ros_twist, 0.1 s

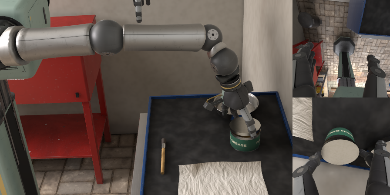R 796 -282 72, 26 6 -96, -37 93 -4, 89, tips 0 -57 145, 23 88 141, 0 50 147, -23 88 141. L 473 109 297, 0 0 -100, 0 -100 0, 126, tips 0 76 145, 23 -74 147, 0 -74 147, -23 -74 147. Camera 638 -1482 953, -9 84 -54, 100 6 -8

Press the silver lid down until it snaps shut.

right_twist: {linear: {x: 0.006, y: -0.008, z: -0.011}, angular: {x: 0.00, y: 0.00, z: 0.00}}
right_gripper: {position: 0.074}
right_thumb: {thumb_x: 0.000, thumb_y: 0.000, thumb_z: 0.000}
right_index: {index_x: 0.000, index_y: 0.000, index_z: 0.000}
right_middle: {middle_x: 0.000, middle_y: 0.000, middle_z: 0.000}
right_ring: {ring_x: 0.000, ring_y: 0.000, ring_z: 0.000}
left_twist: {linear: {x: 0.000, y: 0.000, z: 0.000}, angular: {x: 0.00, y: 0.00, z: 0.00}}
left_gripper: {position: 0.126}
left_thumb: {thumb_x: 0.000, thumb_y: 0.000, thumb_z: 0.000}
left_index: {index_x: 0.000, index_y: 0.000, index_z: 0.000}
left_middle: {middle_x: 0.000, middle_y: 0.000, middle_z: 0.000}
left_ring: {ring_x: 0.000, ring_y: 0.000, ring_z: 0.000}
